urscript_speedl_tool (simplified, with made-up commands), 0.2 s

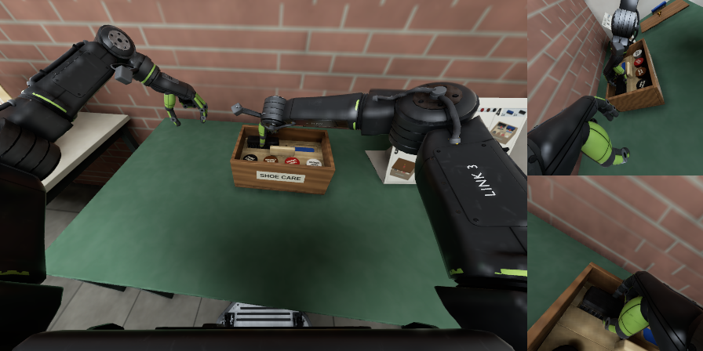R -2 411 542, -15 98 11, 11 -10 99, 22, tips 16 22 124, 16 72 126, 6 45 63, -10 43 55, -22 42 51. L -234 306 500, 0 100 0, -94 0 -33, 60, tips 15 -9 124, 23 -84 125, 7 -84 125, -10 -40 66, -21 -39 60. Base. Head 0 49. Camera 527, 0 75 66, 100 0 0

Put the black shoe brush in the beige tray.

right: speedl(in_tool([0.000, 0.000, 0.000, 0.00, 0.00, 0.00]), a=5)
right: rq_move(190)
right: set_thumb([-0.003, -0.050, 0.006])
right: set_index([0.000, 0.048, 0.006])
right: set_middle([0.000, 0.000, 0.000])
right: set_ring([0.000, 0.000, 0.000])
right: set_little([0.000, 0.000, 0.000])
left: speedl(in_tool([0.000, 0.000, 0.000, 0.00, 0.00, 0.00]), a=5)
left: rq_move(96)
left: set_thumb([0.000, 0.000, 0.000])
left: set_index([0.000, 0.000, 0.000])
left: set_middle([0.000, 0.000, 0.000])
left: set_ring([0.000, 0.000, 0.000])
left: set_little([0.000, 0.000, 0.000])
set_base([0.000, 0.000, 0.00])
set_head([0.00, 0.00])
